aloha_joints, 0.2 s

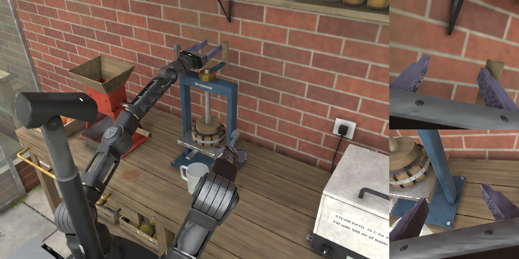R joints -10 12 5 116 108 -7 51, 635 -64 1120, 76 32 -57, 39 -92 1, 87. L joints 13 66 87 27 100 -14 -16, 906 208 1417, 96 -20 19, -21 -98 0, 79. Torso joints 581. Camera -347 -608 2038, 65 49 -58, 57 -82 -4
[0.221, 1.151, 1.524, 0.464, 1.748, -0.242, -0.287, 0.72, -0.177, 0.213, 0.084, 2.022, 1.879, -0.114, 0.896, 0.79, 0.581]

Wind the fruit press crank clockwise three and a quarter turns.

[0.219, 1.177, 1.599, 0.466, 1.795, -0.256, -0.409, 0.72, -0.175, 0.213, 0.086, 2.022, 1.881, -0.113, 0.893, 0.79, 0.581]
